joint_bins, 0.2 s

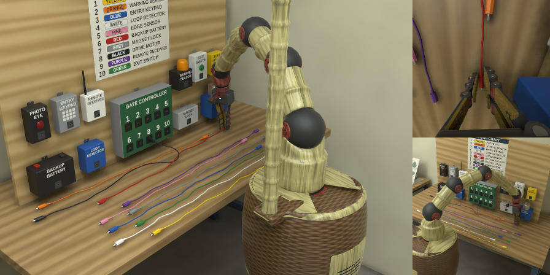R joints 19 45 22 64 -9 45 62, 730 -274 785, 4 -13 -99, 96 27 0, 12. Torso joints 163. Base. Camera -887 1087 1733, 71 -55 -43, -61 -79 0

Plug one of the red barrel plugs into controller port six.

125 115 129 138 129 130 121 0 128 128 128 128
